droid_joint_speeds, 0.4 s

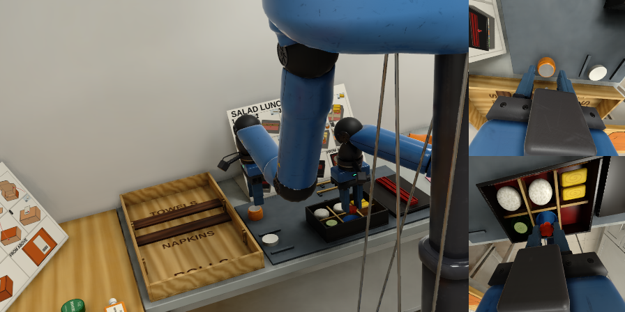R joints -41 -2 107 0 -105 40, 336 7 932, 0 0 -100, 1 -100 0, 27. L joints 1 14 86 0 -101 -95, 522 220 928, 0 0 -100, -100 8 0, 46. Torso joints 809. Base. Camera -873 639 1762, 87 -23 -43, -31 -94 -12

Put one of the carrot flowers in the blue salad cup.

[0.01, -0.01, -0.09, 0.00, 0.10, -0.01, 0.72, 0.00, 0.00, 0.00, 0.00, 0.00, 0.00, 0.51, 0.000, 0.000, 0.000, 0.000]
